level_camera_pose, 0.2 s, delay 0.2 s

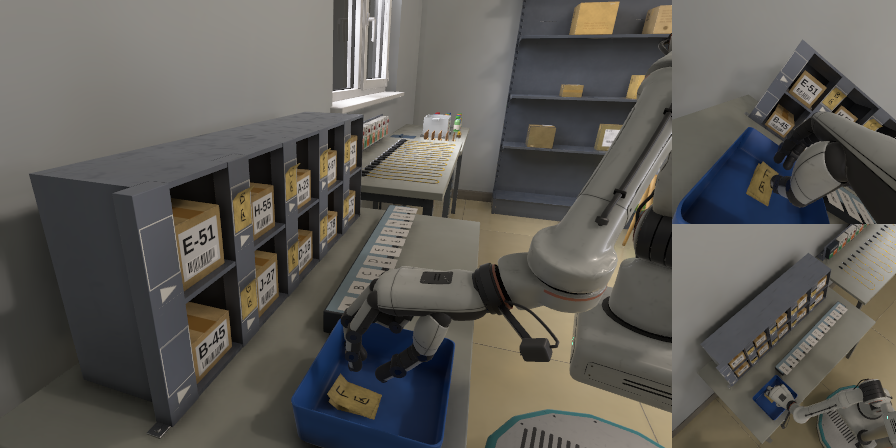R 59 402 480, -36 92 13, -87 -38 31, 19, tips 22 46 177, 34 87 178, 9 87 178, -14 58 89, -31 56 80. Base. Camera 485, 0 36 93, 100 -1 0
R515601370464592513413462531019t500500500i500500500m500500500r500500500l500500500 B500500500

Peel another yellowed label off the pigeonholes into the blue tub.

R508588375461591514414458530008t500506500i500494500m500494500r500499504l501499505
